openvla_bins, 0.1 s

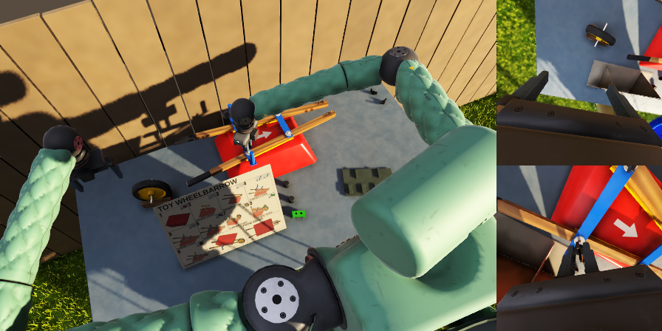R -3 -74 1329, 7 50 86, 42 -80 43, 16. L -450 47 1052, 8 50 86, 93 -34 11, 110. Base. Camera 1303, -8 -50 -87

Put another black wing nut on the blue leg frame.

128 129 130 128 128 128 0 128 128 128 128 128 128 255 128 128 128
